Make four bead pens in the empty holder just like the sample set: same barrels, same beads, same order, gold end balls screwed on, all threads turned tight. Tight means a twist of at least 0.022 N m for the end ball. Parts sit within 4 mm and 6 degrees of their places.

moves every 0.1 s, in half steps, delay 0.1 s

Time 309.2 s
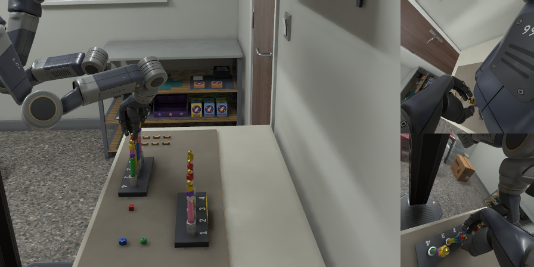C523 R441635562500600500438500578018t515530625i524563625m506563626r490540566l478539560e398594503 L440635590500600500421500438018t514470624i524437626m506437626r490459566l479461559e345601594

R500498498t500506500m500495500 L505498497
R500498498t500504500i500496500m500496500 Lt500495500i500506500m500506500
R498500498500504500500t500503500i500495500m500495500 L498500500500502498500t500494500i500506500m500506500
R496500501500516500500t500498500m500500499 L493500503500514498500i500506500m500506500
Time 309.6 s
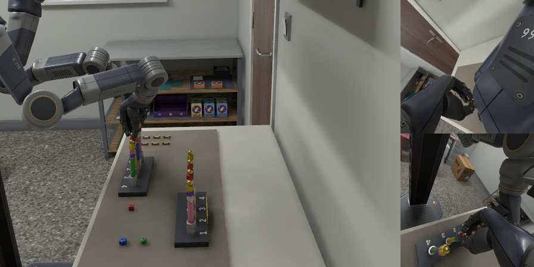C523 R441635562500600500439500579009t515535625i524559625m506558626r490540566l478539560e398594503 L441635590500600500421500439007t515466625i524443626m506443626r490459566l479461559e345601594

R495500505500530500500i499495500m500501500 L491500506500530500500t500497499i500502499m500502499e496520556
R495500505500548500500t500505498i499499499m500498499 L491502506500550502500t501492497i499503498m500503498r500500499l500500499e498524587
R497498504500564500500t501512497i499499499m500495499r500500498l501500498 L495500503500566500500t501486494i498505497m500504496r500500497l500500497e491514570
R498498502500576500500t501513496i499497498m499493497r500500497 L500498500500576500500t501483494i498507497m500506496l501500497e482502533
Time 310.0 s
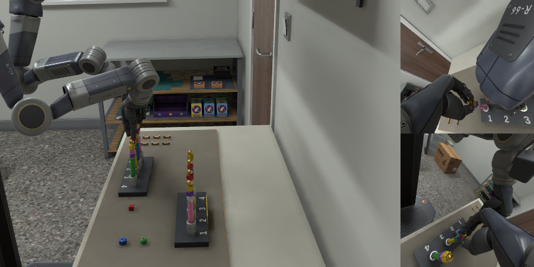C523 R441635563500600500470500595007t515535624i524557625m507558625r490540566l479539559e388600503 L440635591500600500404500471005t515464625i524445626m506445626r490459565l478461558e343605608

R496500499500586500500t501512497i499495498m499493497l501500497 L498498500500584500500t501485495r500500497
R498500500500590498500t501511496i499493497m499492496r500500497l501500497 L498498502500590500500m499507497r500500497l501499498
R498498502498590498500t501512496m500493497r500500497 L498498502500592500500l500500498
R498498502498592500500r500500497l500500498 L500498502498592500500r500500497l500500498
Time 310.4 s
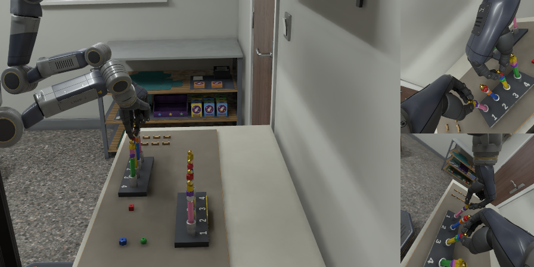C523 R441635562500600500536500593004t515537624i524556624m506557625r490540562l479539556e367606509 L440635590500600501407499536004t515464624i524445625m506445625r490459561l479460555e344606614

R500500502500592500500r500500497l500500498 L500500502498592500500r500500497l500500498
R500500502500590500500l500500498 L498500502500592500500
R498500502498588500500r500501497l500501498 L496500501500590500500r500499497l500499498
R498500502498588500500 L496502499500588502500e589488588
